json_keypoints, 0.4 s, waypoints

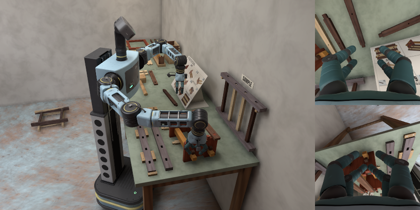R 582 -323 195, -6 21 -98, -96 -29 0, 35, tips 18 -25 131, 19 25 131, -19 8 131, -19 -8 131. L 348 281 175, 2 -3 -100, -25 97 -4, 51, tips 19 34 131, 19 -33 131, -19 -34 131, -19 33 131. Base. Camera 702 -1229 1010, -28 80 -53, 95 33 0
{"right": {"points": [590.2, -348.1, 312.0, 608.6, -314.8, 194.9, 556.4, -330.5, 195.0], "thumb": [18.4, -25.4, 131.2], "index": [18.6, 25.3, 131.1], "middle": [-18.6, 8.1, 131.2], "ring": [-18.6, -8.2, 131.3]}, "left": {"points": [346.2, 284.6, 294.6, 339.6, 315.0, 173.4, 357.2, 246.5, 175.9], "thumb": [18.6, 33.6, 131.1], "index": [18.6, -33.3, 130.7], "middle": [-18.6, -33.6, 130.6], "ring": [-18.6, 33.2, 130.6]}, "base": [0.0, 0.0, 0.000]}

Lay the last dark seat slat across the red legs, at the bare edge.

{"right": {"points": [590.0, -348.0, 312.0, 608.4, -314.7, 195.0, 556.3, -330.4, 195.0], "index": [18.6, 25.7, 131.0], "middle": [-18.6, 8.7, 131.0], "ring": [-18.6, -7.7, 131.9]}, "left": {"points": [254.5, 424.9, 272.0, 230.4, 447.9, 151.4, 281.2, 398.6, 152.6], "thumb": [18.6, 33.8, 131.0], "index": [18.6, -34.0, 130.7], "middle": [-18.6, -34.0, 130.7], "ring": [-18.6, 33.6, 130.6]}, "base": [0.0, 0.1, 0.000]}
